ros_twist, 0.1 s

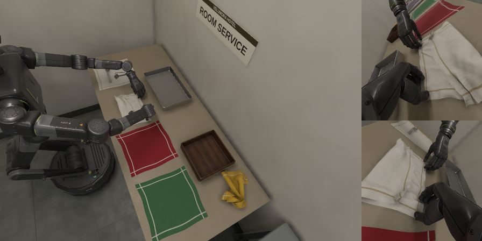R 601 -165 815, 0 0 -100, 26 97 0, 34, tips 15 22 125, 21 71 125, 4 71 125, -13 72 122, -27 74 109. L 608 48 815, 1 0 -100, -25 97 0, 33, tips 15 -23 124, 21 -70 125, 4 -71 125, -12 -72 122, -27 -74 109. Base. Camera 403 -901 1875, 31 47 -82, 89 -45 8

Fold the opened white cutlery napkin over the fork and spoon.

right_twist: {linear: {x: -0.001, y: 0.001, z: -0.004}, angular: {x: 0.00, y: 0.00, z: 0.00}}
right_gripper: {position: 0.034}
right_thumb: {thumb_x: 0.000, thumb_y: 0.000, thumb_z: 0.000}
right_index: {index_x: 0.000, index_y: 0.000, index_z: 0.000}
right_middle: {middle_x: 0.000, middle_y: 0.000, middle_z: 0.000}
right_ring: {ring_x: 0.000, ring_y: 0.000, ring_z: 0.000}
right_little: {little_x: 0.000, little_y: 0.000, little_z: 0.000}
left_twist: {linear: {x: -0.003, y: 0.001, z: -0.008}, angular: {x: 0.00, y: 0.00, z: 0.00}}
left_gripper: {position: 0.033}
left_thumb: {thumb_x: 0.000, thumb_y: 0.000, thumb_z: 0.000}
left_index: {index_x: 0.000, index_y: 0.000, index_z: 0.000}
left_middle: {middle_x: 0.000, middle_y: 0.000, middle_z: 0.000}
left_ring: {ring_x: 0.000, ring_y: 0.000, ring_z: 0.000}
left_little: {little_x: 0.000, little_y: 0.000, little_z: 0.000}
cmd_vel: {linear: {x: 0.000, y: 0.000}, angular: {z: 0.00}}
